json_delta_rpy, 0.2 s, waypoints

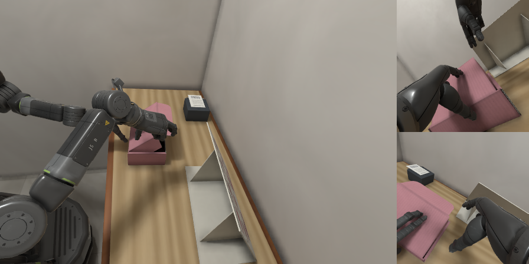R 552 -124 209, 14 22 -97, 99 -9 13, 96, tips 15 -12 123, 24 104 125, 6 106 125, -10 40 66, -21 40 60. L 510 -3 114, 70 -17 -70, -68 16 -72, 96, tips 15 12 123, 24 -106 124, 6 -107 125, -10 -41 66, -21 -39 60. Base. Camera 391 -644 716, 41 64 -65, 91 -38 19

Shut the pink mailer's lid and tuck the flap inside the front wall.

{"right": {"position": {"x": 22.0, "y": 8.6, "z": -0.8}, "rotation": {"roll": -9.3, "pitch": -4.8, "yaw": 14.7}, "thumb": {"thumb_x": -0.2, "thumb_y": 0.1, "thumb_z": -0.3}, "index": {"index_x": 0.0, "index_y": 0.6, "index_z": -0.1}, "middle": {"middle_x": 0.0, "middle_y": 0.3, "middle_z": 0.0}, "ring": {"ring_x": 0.0, "ring_y": -0.1, "ring_z": -0.1}, "little": {"little_x": 0.2, "little_y": 0.0, "little_z": 0.1}}, "left": {"position": {"x": 0.3, "y": 0.0, "z": -0.2}, "rotation": {"roll": 0.1, "pitch": 0.1, "yaw": 0.0}, "thumb": {"thumb_x": 0.0, "thumb_y": -0.4, "thumb_z": 0.6}, "index": {"index_x": 0.0, "index_y": -0.1, "index_z": 0.1}, "middle": {"middle_x": 0.0, "middle_y": 1.1, "middle_z": -1.0}, "ring": {"ring_x": 0.0, "ring_y": -0.1, "ring_z": 0.1}, "little": {"little_x": 0.2, "little_y": 0.0, "little_z": 0.0}}, "base": {"forward": -0.1, "left": 0.0, "turn_left": 0.0}}
